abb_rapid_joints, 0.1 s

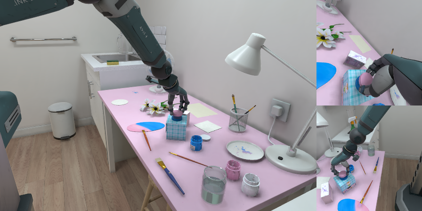R joints 67 61 79 3 6, 345 -629 121, 6 1 -100, 31 -95 1, 40, tips 15 18 124, 21 73 125, 3 74 126. Torso joints 695. Camera -411 -247 470, 87 -34 -36, -36 -93 1
MoveAbsJ [67.2,60.7,78.8,2.8,5.7], vmax, fine, tool0;
g_MoveTo 40.4;
Set_thumb [15.2,18.1,124.4];
Set_index [20.8,72.8,125.1];
Set_middle [3.4,74.2,125.6];
Set_torso [695.1];

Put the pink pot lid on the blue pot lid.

MoveAbsJ [67.1,62.0,78.5,1.7,5.7], vmax, fine, tool0;
g_MoveTo 25.5;
Set_thumb [16.2,30.5,122.5];
Set_index [20.3,64.6,123.5];
Set_middle [3.8,68.0,124.2];
